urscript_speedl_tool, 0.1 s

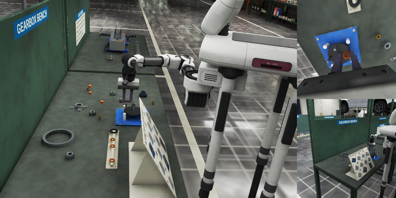R -68 663 1452, -1 100 0, -100 -1 -8, 24. Base. Camera 786, 3 41 91, 100 -7 0

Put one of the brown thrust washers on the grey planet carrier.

speedl(in_tool([-0.168, -0.088, 0.005, 0.00, 0.00, 0.00]), a=5)
rq_move(212)
set_base([0.000, 0.000, 0.00])
